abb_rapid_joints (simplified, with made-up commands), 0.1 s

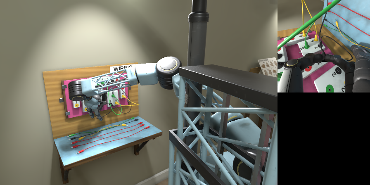R joints -96 64 66 74 -112 97 -53, -307 825 936, 51 67 -53, -52 -25 -82, 4, tips 0 -15 158, 30 94 177, 0 12 161, -30 103 173. Torso joints 337. Base. Camera -418 -308 1342, 28 91 -29, 95 -30 -1
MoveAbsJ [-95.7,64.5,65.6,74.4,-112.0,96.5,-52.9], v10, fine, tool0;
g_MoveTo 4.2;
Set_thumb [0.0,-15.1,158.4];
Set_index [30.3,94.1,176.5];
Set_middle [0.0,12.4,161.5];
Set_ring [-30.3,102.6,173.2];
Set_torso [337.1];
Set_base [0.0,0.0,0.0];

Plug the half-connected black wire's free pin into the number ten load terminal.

MoveAbsJ [-95.7,64.5,65.4,74.3,-112.2,96.2,-52.8], v30, fine, tool0;
g_MoveTo 0.0;
Set_thumb [0.0,-7.1,154.1];
Set_index [30.3,93.8,176.6];
Set_middle [0.0,-1.6,153.3];
Set_ring [-30.3,101.9,173.5];
